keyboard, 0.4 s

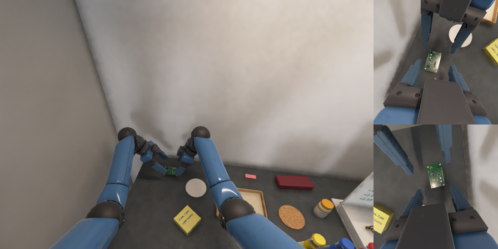R -34 679 550, -41 91 4, 11 1 99, 70. L -108 665 553, 61 79 1, 1 1 -100, 70. Base. Camera 738, 0 61 79, 100 0 0

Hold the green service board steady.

R> a11 f8 w5 q1 j1 L> a3 f5 w2 q2 l3
